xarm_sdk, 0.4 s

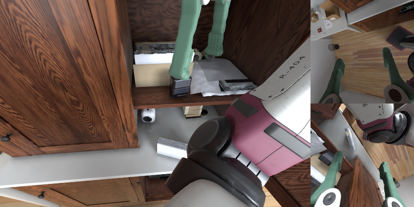R 179 -262 587, -7 3 -100, 4 100 2, 97. L 249 287 573, 44 1 -90, -61 -73 -31, 100. Camera 102 -62 682, 46 -54 -70, -76 -65 0
right.set_servo_cartesian([179.2, -262.2, 587.4, 178.7, -4.3, 177.7])
right.set_gripper_position(825)
left.set_servo_cartesian([248.7, 286.9, 572.6, -161.2, -18.2, -46.3])
left.set_gripper_position(850)

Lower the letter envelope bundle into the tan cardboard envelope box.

right.set_servo_cartesian([194.0, -231.1, 508.6, 173.5, -23.7, 167.3])
right.set_gripper_position(775)
left.set_servo_cartesian([249.9, 287.0, 572.4, -161.3, -18.1, -46.2])
